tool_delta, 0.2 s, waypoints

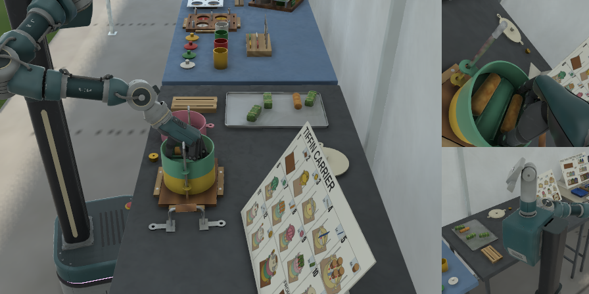R -98 777 1032, 0 99 -16, 100 0 -1, 59, tips 15 -3 125, 15 97 126, 6 44 71, -10 41 63, -21 40 57. Base. Camera 867, -1 58 82, 100 1 0

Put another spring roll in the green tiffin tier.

R503500492500500500502t501498500i501501499m500500503r500499502l500500501
